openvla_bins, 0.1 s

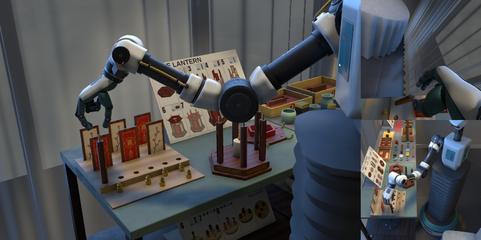R -228 11 1129, 5 93 36, -100 6 -1, 29, tips 15 25 124, 23 69 125, 6 69 125, -10 40 66, -22 39 59. Base. Camera 611, -5 -93 -36

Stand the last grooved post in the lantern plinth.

128 128 129 128 128 128 77 128 128 128 128 128 128 128 128 128 128 128 128 128 128 128 128 128 128
